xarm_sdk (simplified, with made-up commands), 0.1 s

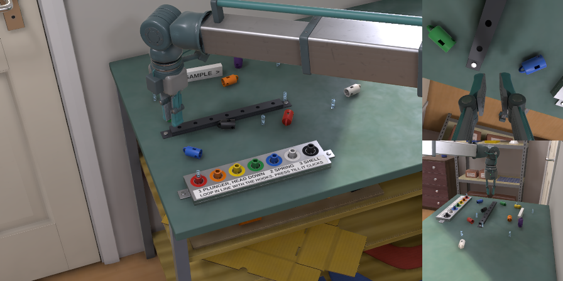R 739 -445 74, 0 0 -100, -58 81 0, 17. Base. Camera 742 738 1059, -5 -74 -67, -99 11 -5
arm.set_servo_cartesian([739.2, -444.5, 74.1, 179.8, 0.1, -144.5])
arm.set_gripper_position(150)
base.move(0.0, 0.0, 0.0)

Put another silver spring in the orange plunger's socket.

arm.set_servo_cartesian([758.5, -523.2, 65.1, 179.8, 0.1, -152.0])
base.move(-0.2, -0.1, 0.0)
